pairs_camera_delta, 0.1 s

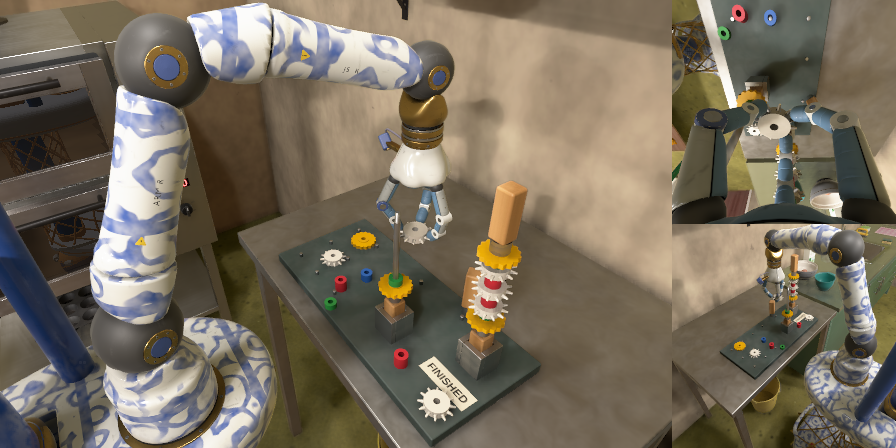R 135 -1 741, 6 81 59, 100 -6 -2, 38, tips 0 -30 146, 15 9 142, -28 19 146. Base. Camera 661, -5 -81 -58

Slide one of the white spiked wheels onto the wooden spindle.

position x=-11 y=-36 z=-31 rotation rx=-0.7 ry=-5.1 rz=-3.2 grip=-15 thumb thumb_x=+0 thumb_y=+10 thumb_z=-3 index index_x=+0 index_y=+0 index_z=+0 middle middle_x=+9 middle_y=-14 middle_z=-4 | base forward=+0 left=+0 turn_left=+0.0
